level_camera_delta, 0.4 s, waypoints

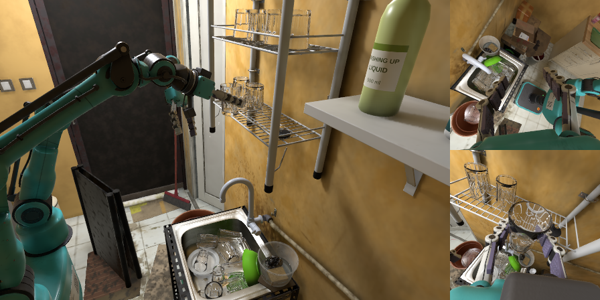R 25 250 782, 72 46 52, 61 -5 -79, 57. L -137 389 860, 26 77 -59, -45 -44 -78, 78. Camera 1792, 0 48 88, 100 -1 0

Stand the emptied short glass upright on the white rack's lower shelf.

R581500535506503498491 L500500500500500500500
